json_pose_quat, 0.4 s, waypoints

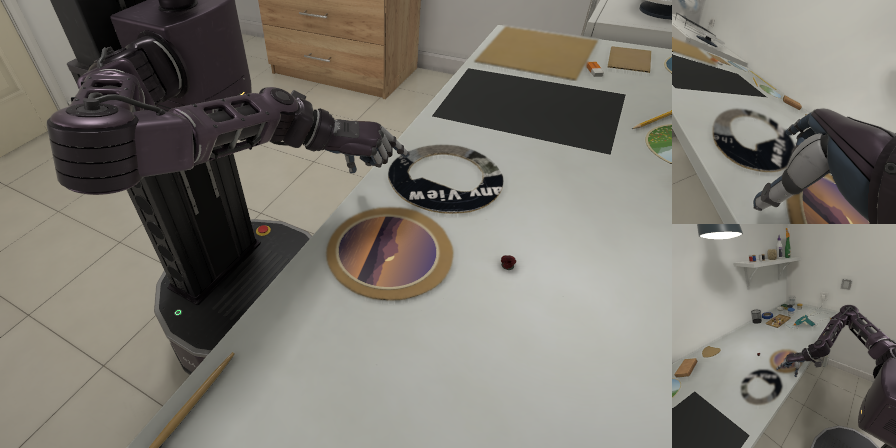R 451 3 67, 22 38 -90, 84 41 37, 58, tips 13 -9 103, 12 87 105, 5 36 62, -8 34 55, -18 33 50. Camera 778 -579 547, -43 59 -68, 84 54 -6
{"arm": {"position": [0.451, 0.003, 0.067], "rotation": [0.003, -0.497, -0.839, -0.222], "gripper": 0.058, "thumb": [0.013, -0.009, 0.103], "index": [0.012, 0.087, 0.105], "middle": [0.005, 0.036, 0.062], "ring": [-0.008, 0.034, 0.055], "little": [-0.018, 0.033, 0.050]}}

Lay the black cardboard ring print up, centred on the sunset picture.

{"arm": {"position": [0.451, 0.029, 0.053], "rotation": [0.003, -0.557, -0.815, -0.157], "gripper": 0.032, "thumb": [0.013, 0.009, 0.096], "index": [0.013, 0.070, 0.097], "ring": [-0.009, 0.034, 0.056]}}
